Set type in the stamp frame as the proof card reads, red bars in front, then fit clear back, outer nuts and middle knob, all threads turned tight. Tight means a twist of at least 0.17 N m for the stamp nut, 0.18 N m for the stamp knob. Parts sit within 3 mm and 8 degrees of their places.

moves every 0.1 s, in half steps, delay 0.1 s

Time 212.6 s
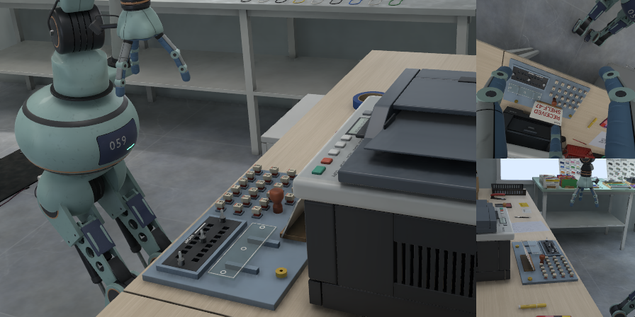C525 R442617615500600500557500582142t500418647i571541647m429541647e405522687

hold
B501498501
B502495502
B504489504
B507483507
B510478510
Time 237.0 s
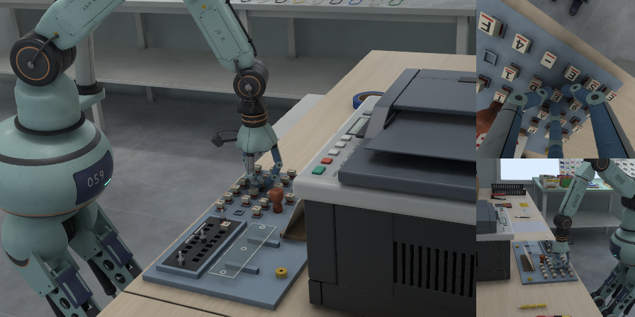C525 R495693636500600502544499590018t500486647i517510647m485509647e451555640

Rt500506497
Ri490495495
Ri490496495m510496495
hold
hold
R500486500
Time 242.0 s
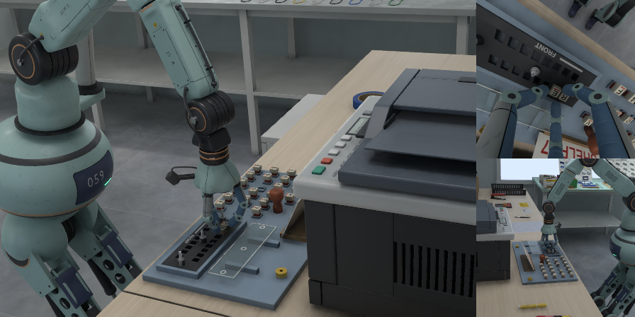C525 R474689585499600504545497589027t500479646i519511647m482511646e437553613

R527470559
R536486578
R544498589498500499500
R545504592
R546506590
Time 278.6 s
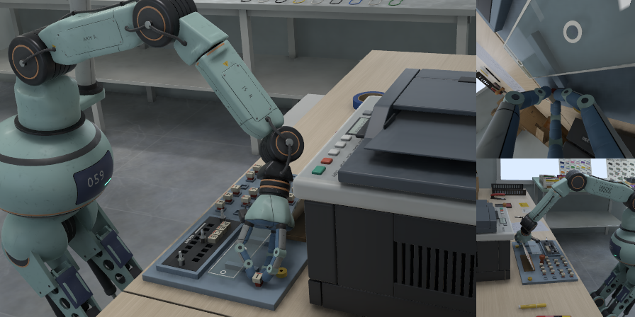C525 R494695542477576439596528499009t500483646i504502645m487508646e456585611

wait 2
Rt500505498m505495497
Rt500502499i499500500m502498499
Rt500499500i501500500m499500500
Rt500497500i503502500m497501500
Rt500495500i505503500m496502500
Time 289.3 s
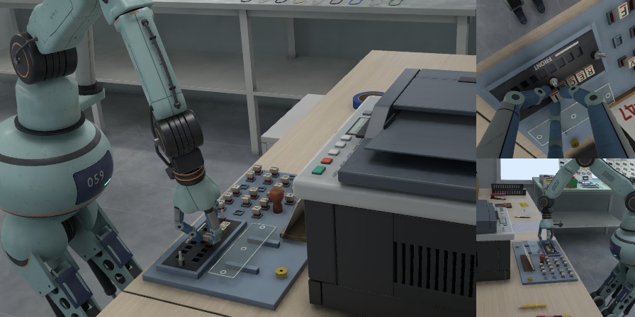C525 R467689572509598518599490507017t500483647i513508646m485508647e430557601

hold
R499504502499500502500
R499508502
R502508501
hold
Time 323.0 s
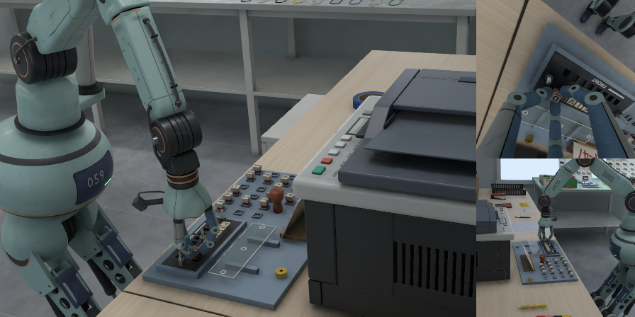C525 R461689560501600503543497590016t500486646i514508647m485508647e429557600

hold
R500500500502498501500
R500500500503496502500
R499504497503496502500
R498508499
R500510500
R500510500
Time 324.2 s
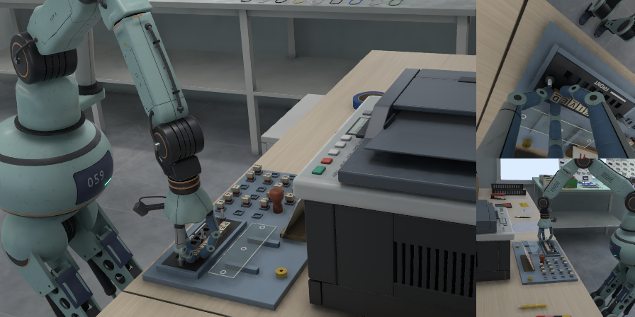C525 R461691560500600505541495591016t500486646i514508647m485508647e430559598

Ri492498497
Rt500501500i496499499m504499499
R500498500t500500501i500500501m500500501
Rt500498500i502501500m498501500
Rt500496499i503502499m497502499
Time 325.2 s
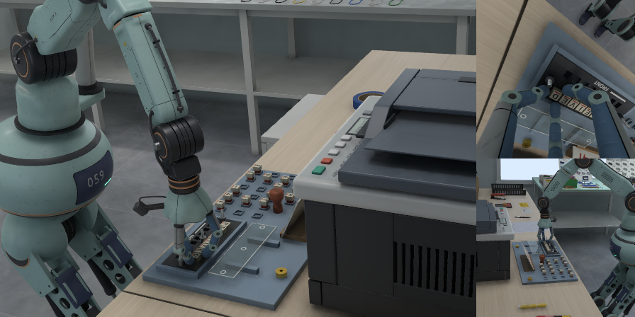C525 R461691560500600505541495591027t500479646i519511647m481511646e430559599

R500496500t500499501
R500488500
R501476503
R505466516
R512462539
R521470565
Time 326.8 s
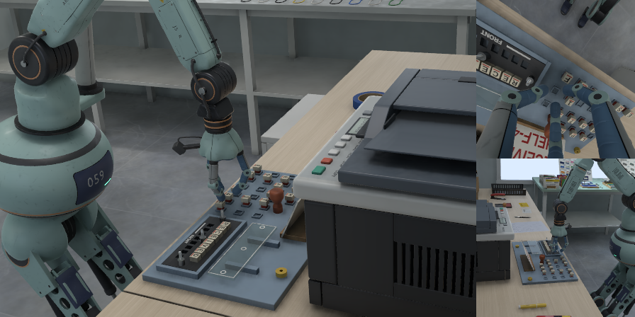C525 R477683612500600503543498590027t500478647i519511647m481510646e438545628

R533504601
R531504600500502500500
R530504597498502499500
R527508586
R524514568
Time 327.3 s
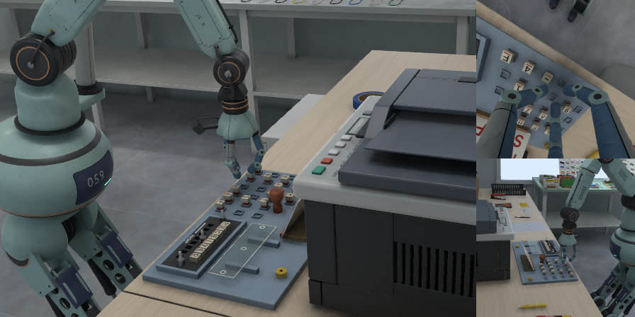C525 R486684639500600501543499590027t500478647i519511647m481510646e444546642

R517518544
R507516520
R502510505
R500506500
hold
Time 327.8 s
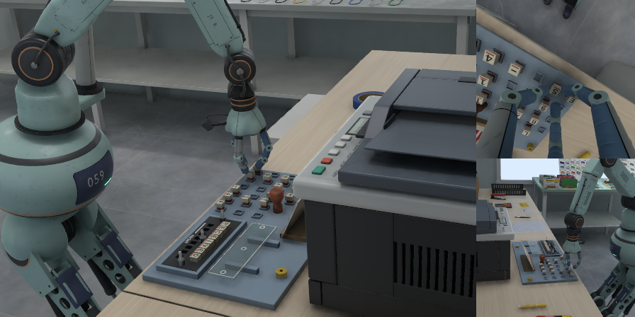C525 R489688650500600502543498590027t500478647i519511647m481510646e448549647

hold
hold
hold
R500510500
R500522500
R501522498
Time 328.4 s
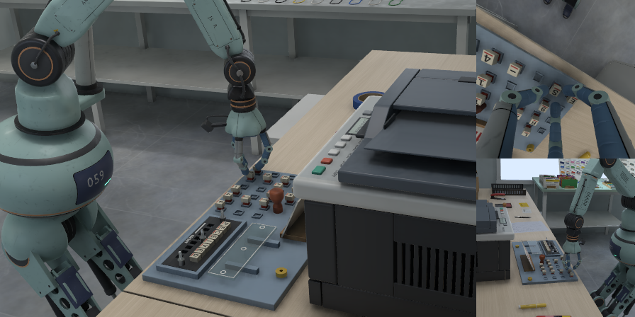C525 R489689650500600502543498590027t500478647i519511647m481510646e448550647

R500516500
R500508500
hold
hold
Rt500506500i496497500m504498500
hold
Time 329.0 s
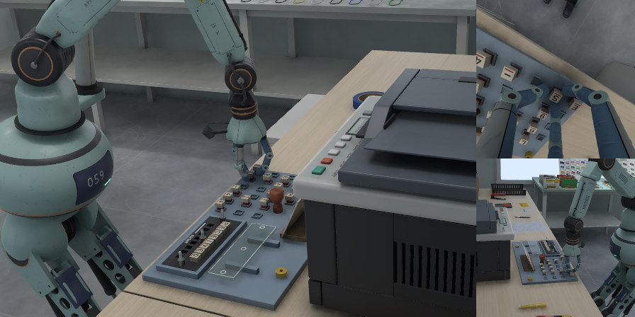C525 R490693649500600502543498590027t500478647i519511647m481510646e450552647

Rt500506500i496497500m504498500
Rt500506500i495498500m502499500
Rt500506500i500501500m500501500
Rt500502498i496498498m504498498
Rt500504497i492495496m509495496
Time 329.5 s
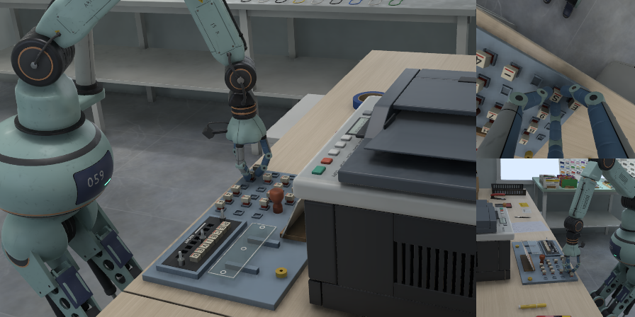C525 R489693649500600502543498590018t500487648i515509648m484509647e450552647

Rt500505497i490494495m511493495
Rm510495495
Rm509496496
Rt500505497
hold
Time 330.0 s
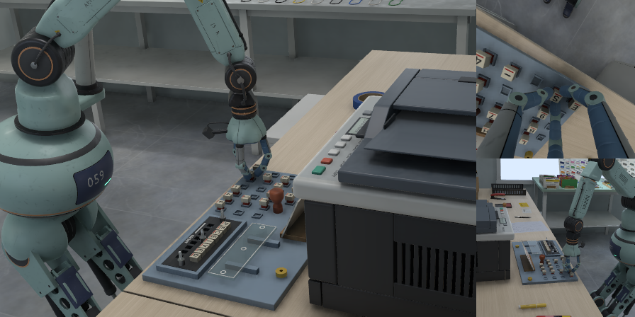C525 R490693649500600502543498590015t500487646i515507647m485508646e450552647

hold
R500486500
R497470494
R487466470
R475472442t500505498i490497495
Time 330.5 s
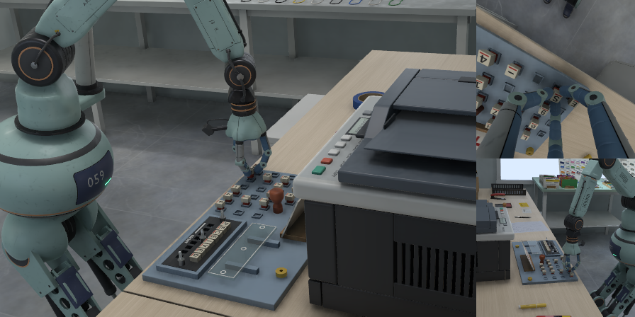C525 R489690649501600502543498590015t500487646i515507647m485508646e448550647

R465480419
R462488405
R460492400500500500500
R460494400503500499500
R457494400
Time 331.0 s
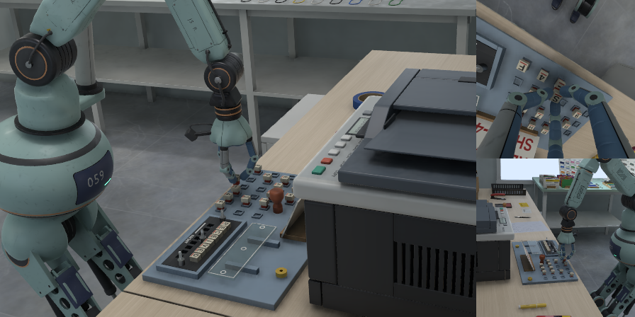C525 R481685627501600502543497590015t500487646i514508646m485508646e441545635

R458494399
R460496400
R462502405500500500500
R470516428
R480526450i490497496m510497496
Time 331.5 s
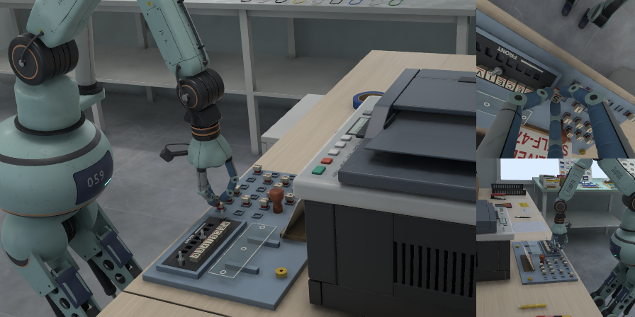C525 R470684600502600504543495590015t500487646i514508646m485508646e434545621

R490526476
R497518494
R500510500
hold
R500500500
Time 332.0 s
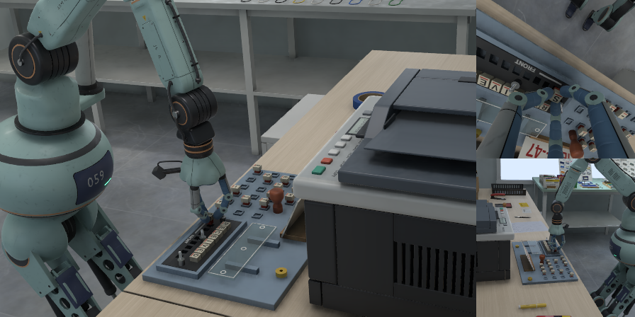C525 R467689593501600504543496590015t500487646i515508647m485508647e435549616

hold
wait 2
R501502498504500497500
R500504496505502496500
R500506496t500503498m510497495
R500508500
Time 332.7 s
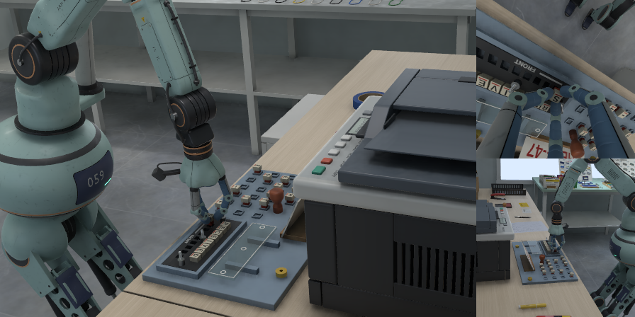C525 R467689593503600506544494590015t500487646i515508647m485509647e435549615

R500508500
R500508500
hold
hold
hold
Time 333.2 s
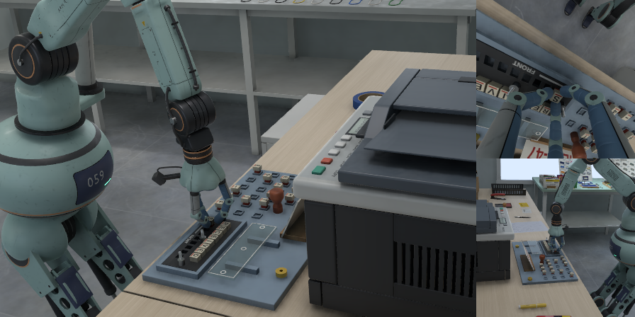C525 R467691593503600506544493589015t500487645i515508647m485508646e436551614

Rt500502500i495499498m505498498
Rt500501500i499500500m501500500
Rt500498500i502501500m498501500
Rt500496500i503502500m497502500
Rt500496500i503502500
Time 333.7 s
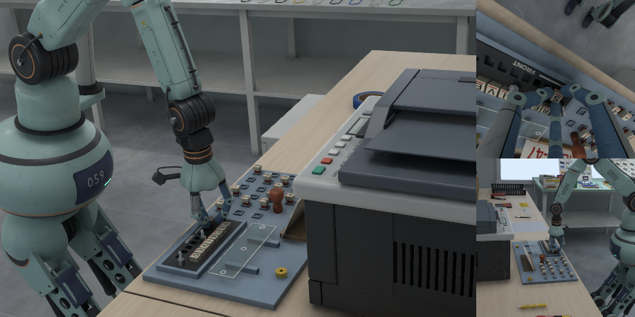C525 R467691593503600506544493589019t500486646i516509647m484509647e436551614

Rm498501500
Rt500497500m499501500
hold
hold
R500496500
R500488500
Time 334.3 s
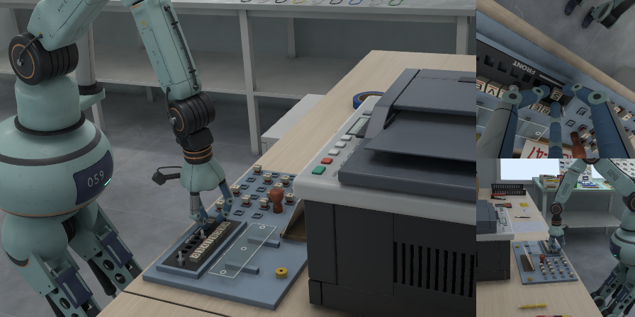C525 R467691593503600506544493589025t500481646i519511647m482510646e436551614

R500476500
R509464505501502498500t500499500
R524452514503508499500
R546454524504524500500t500499500
R569468537509544500500
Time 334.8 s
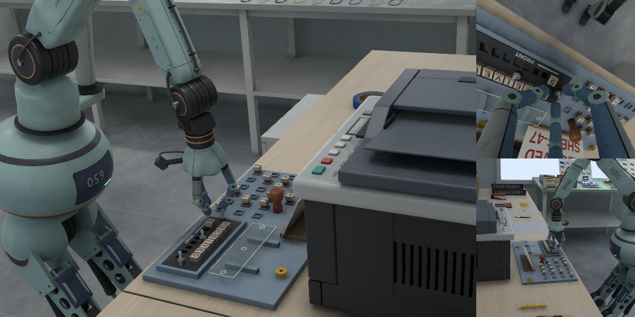C525 R471682595504600507549492587026t500480646i519511647m482511646e433546617

R584484543512560500500
R587494545513568501500t500499500
R587498545514572503500
R589500546516574504500
R587506545516570504500
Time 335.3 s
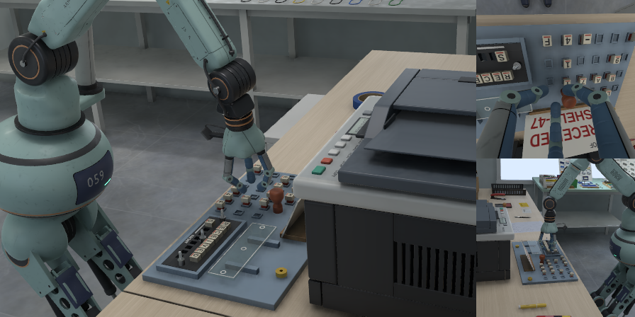C525 R494679607508599514589487543027t500479646i519511647m482511646e439548623

R584516543515562506500
R570530535510546506500
R543542522506524501500
R519540511503510499500
R505528503
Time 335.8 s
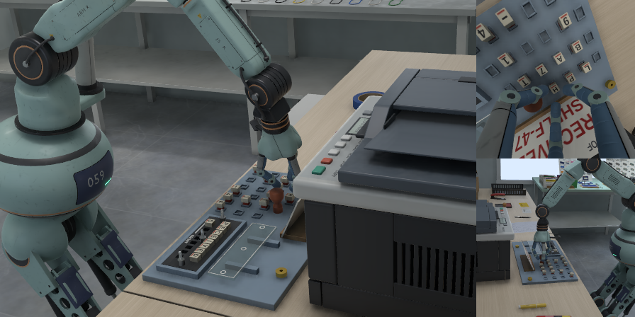C525 R511686616510598520599489502027t500478646i519511647m482511646e449559625

R501514498
hold
hold
hold
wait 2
R500510500
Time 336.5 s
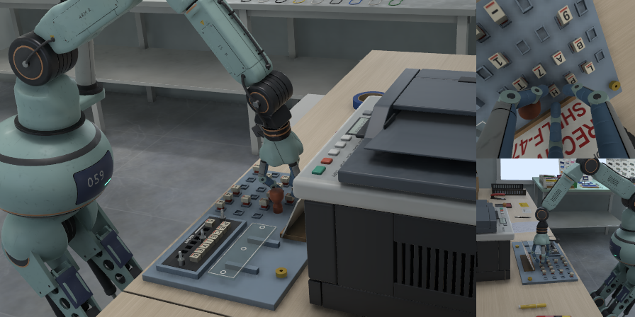C525 R511688616511598519599489501027t500478646i519511647m482511646e451562625

R500520500
R500520500
R502514501
R500508500
hold
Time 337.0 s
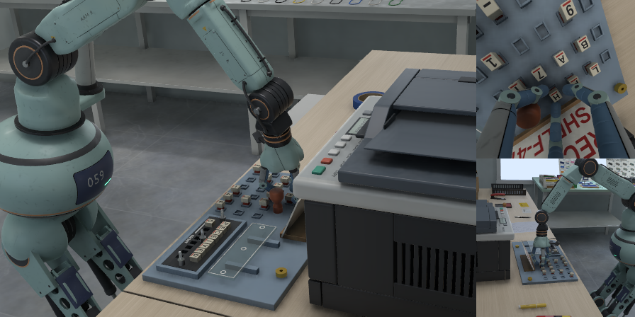C525 R511692616511598519599489501027t500478646i519511647m482511646e453564624

R500500500
hold
Rt500504500i495497499m504498500
hold
Rt500504500i495497499m504498500
Rt500504500i496498500m504497500
Rt500499500i496498500m499500500
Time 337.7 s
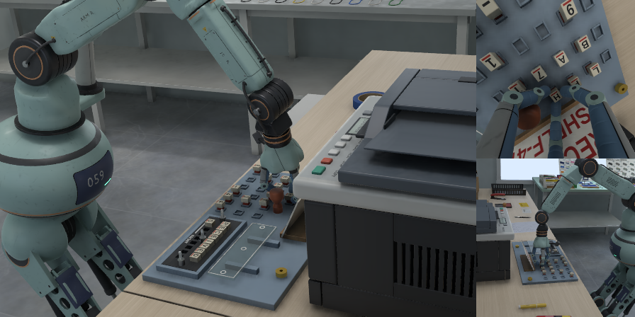C525 R511693616511598519599489501019t500482646i514508646m484510647e453565624

Rt500501499i498499499m503497498
Rt500505497i494497496m508495495
Rt500505498i496498497m507496497
hold
hold
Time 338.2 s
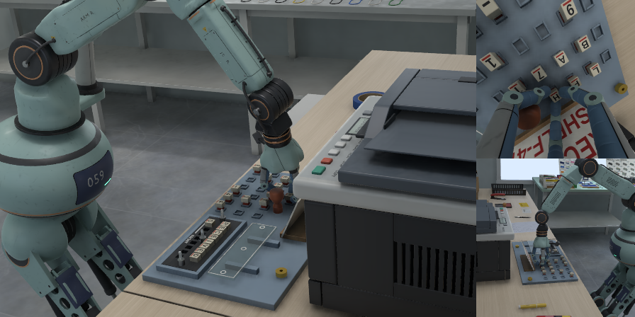C525 R511693616511598519599489501017t500482646i513507646m485509646e453565624

R500486500
R498470499
R495450497
R488436493
R469434482
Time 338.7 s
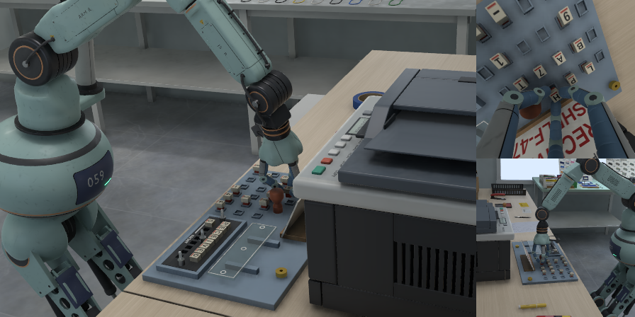C525 R511686616511597519599488501017t500483646i513507646m485509646e450560625

R446442470
R430468458
R419496452t500505499i495497498m507495497
R417510451t500504498i496497498m506496497
R416512450t500504498i497497498m505496497
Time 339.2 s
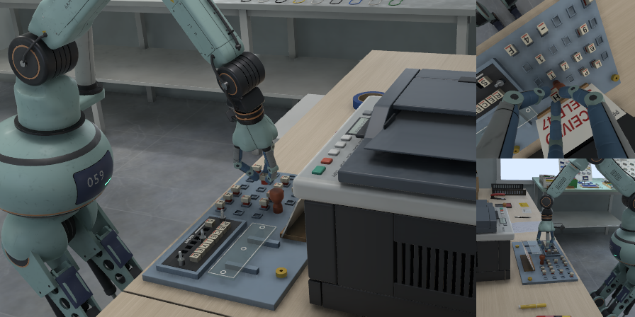C525 R496675607511597519599488501017t500483646i513507646m485509647e439548623

R415512452i496497498m506496497
R415516452i496498498m505496497
R419522452
R428530457499502502500
R446538470
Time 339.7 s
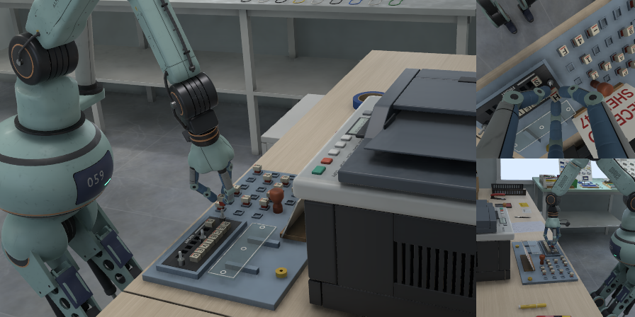C525 R473679594511597520599488501017t500482646i513507646m486509646e430546614

R469542482499500502500
R486534492
R497520498
R500508500
hold
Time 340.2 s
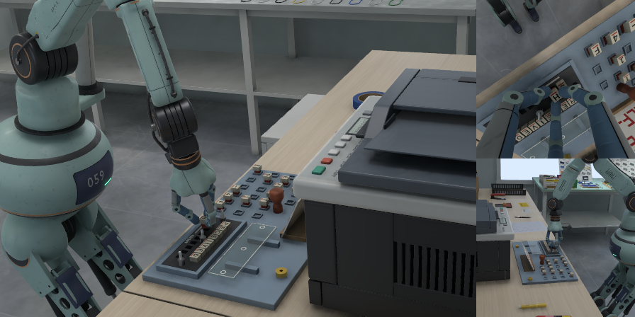C525 R465688589511598519599489501017t500482646i513507646m486509646e431551608

hold
hold
hold
R502500501501502503500
R503504499503504506500
R504506497503504506500
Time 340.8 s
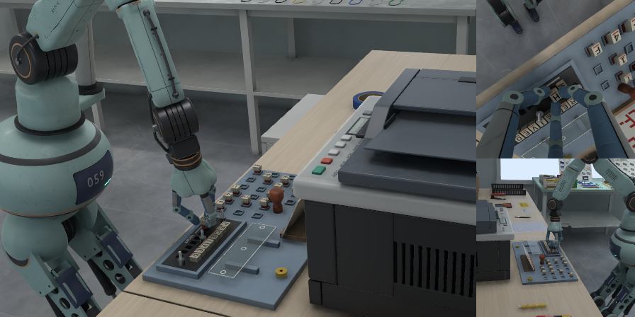C525 R465689589509598519600490500017t500482646i513507646m486509646e431551608

hold
R500504500m504495498
R500506500
R500508500
hold
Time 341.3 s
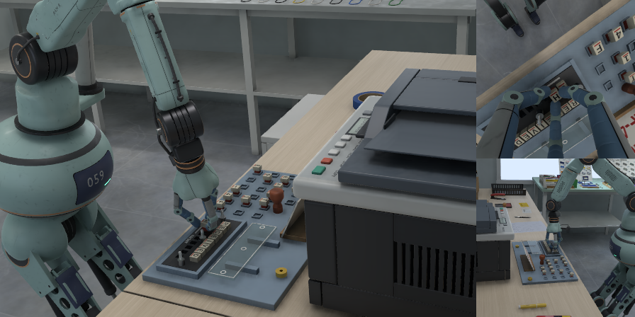C525 R465690589508598520600493498017t500482646i513507646m485508646e432553607

hold
Rt500503499i497499499m504497498
Rt500501500i499500500m501499500
Rt500499500i501500500m499501500
Rt500497500i503501500m498501500
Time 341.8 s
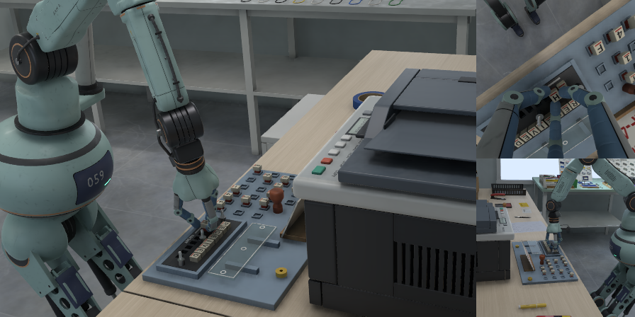C525 R465691589508598520600493498018t500482646i513507646m484509647e432553607

hold
Ri502501500
Rt500501500
hold
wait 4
R500484500
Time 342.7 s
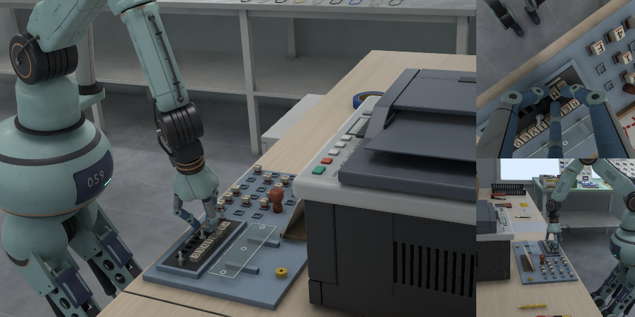C525 R465691589508598520600493498022t500481646i516508645m483510647e432553607

R503468506
R511462529499492497500t500499500i502502501m499501500
R521466556499484497500
R534480579497470498500t500499500i502502501
R541496594493458496500
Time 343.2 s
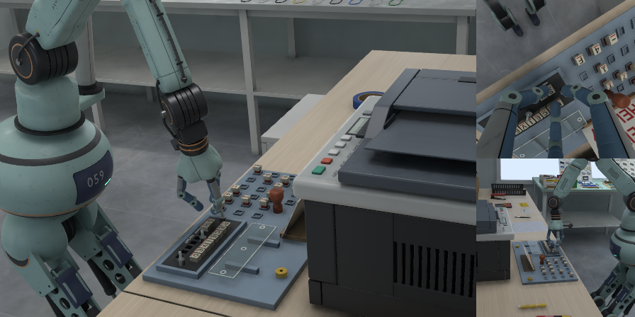C525 R469683597507598520599491507024t500480646i517510646m482510647e431547613

R543506600491452495500t500499500
R543506602491448495500
R543506602491444495500
R542506601491444495500
R543508602490446497500
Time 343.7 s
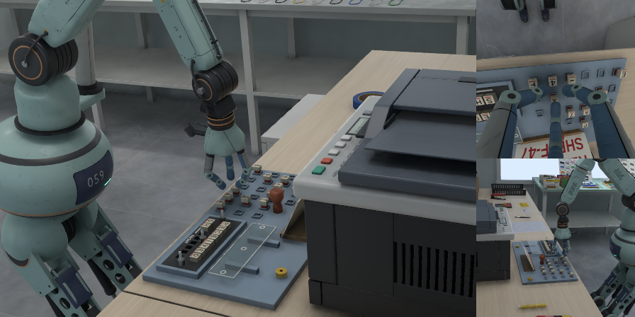C525 R480684625503599513584490554026t500479646i518510646m482510647e439545629

R543508602489448499500
R542506601489450499500
R540506596490456497500
R533508580492468498500
R526510560494478499500
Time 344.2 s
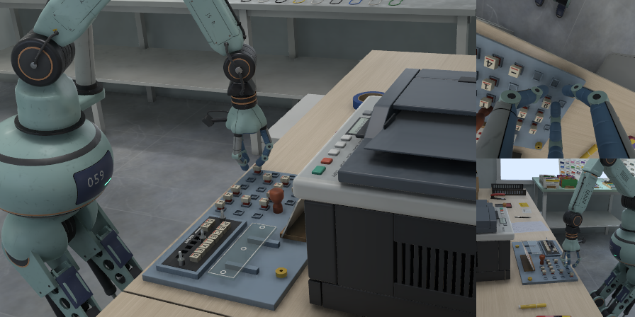C525 R491686651500600504551496586026t500479646i518510646m482510647e446548646

R514512536498486499500
R507510516
R501506503
R500502500500500500500
hold
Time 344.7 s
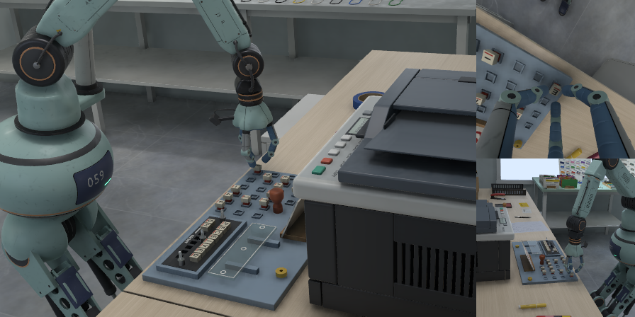C525 R494688658500600502543498590026t500479646i518510646m482510647e449551652

hold
hold
R500512500
R500522500498500499500
R501522498
R500516500
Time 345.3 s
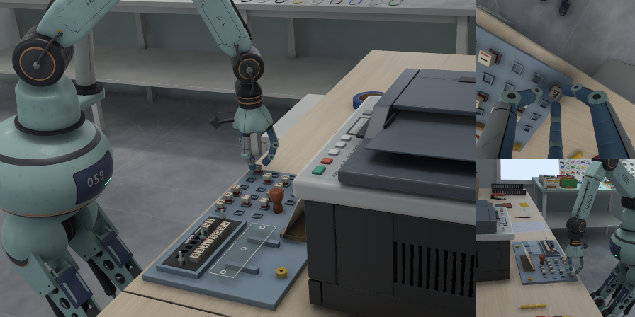C525 R494691658501600502543498590026t500479646i518510646m482510647e451552652

hold
R500502500
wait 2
Rt500504500i496498500m505497500
hold
Rt500504500i496498500m505497500
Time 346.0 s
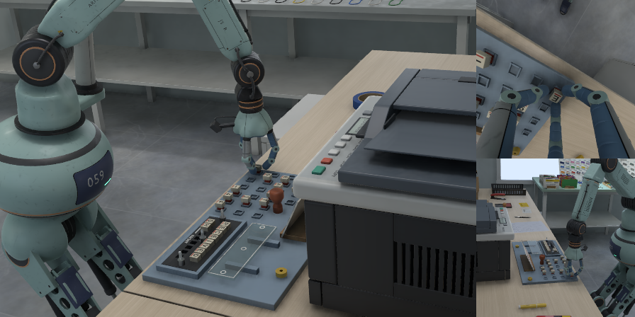C525 R494693658501600501543498590024t500480646i517510647m483510647e452554652

Rt500504500i500500499m500500499
Rt500504500i500500499
Rt500504500
Rt500501500i496498499m505498499
Rt500503498i492496497m509495497
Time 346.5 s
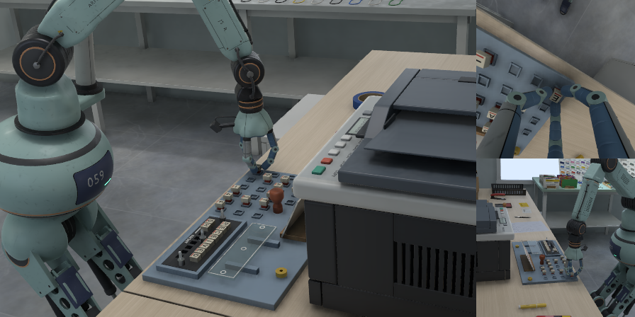C525 R494693658501600501543498590019t500486647i516509646m484509647e452554652

Rt500504497i490495495m511494495
Ri491496496
Rm509496496
Rm509497496
hold
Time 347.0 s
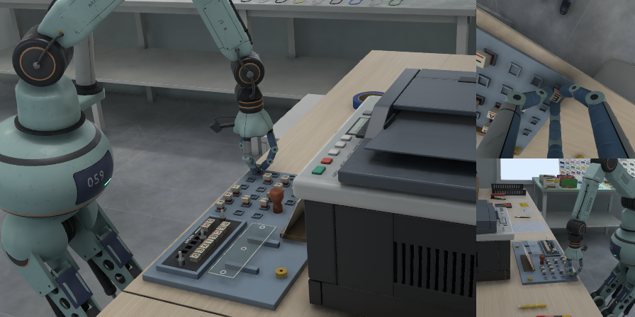C525 R494693658501600501543498590015t500486646i515508646m486507646e452554652

hold
R500486500
R498472495
R488468473
R476472445
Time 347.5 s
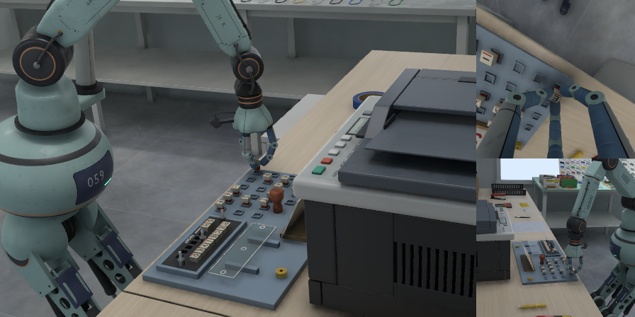C525 R494689657501600501543498590015t500486646i515508646m486507646e450552652

R467482424
R462490412502500501500
R461492407
R459494406
R459496406
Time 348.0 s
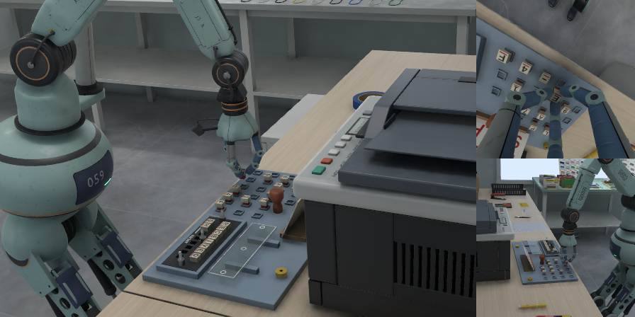C525 R484685635501600502543497590015t500486646i515508646m486507646e443546641

R461496407500500500500i491498496m509497496
R459496406
R459494406502500501500
R459494406
R460496404
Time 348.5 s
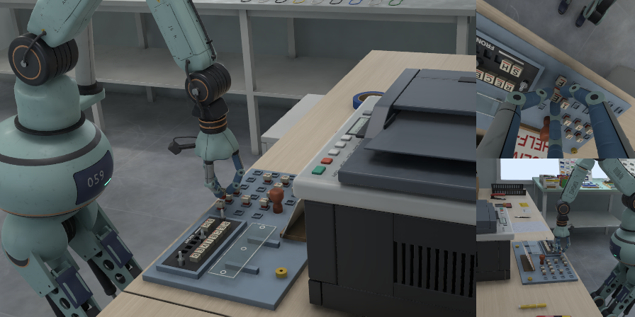C525 R473684609501600504543496590015t500486645i515508646m486507646e437544627

R461500407
R462504412
R469516432500500500500
R482526455
R491526479
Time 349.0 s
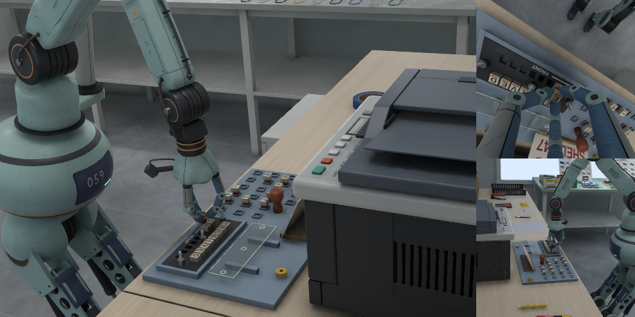C525 R464686587501600505543495590015t500486645i515508646m486507646e431547614

R498518495
R500510500
hold
hold
hold
Ri490497496m510498496
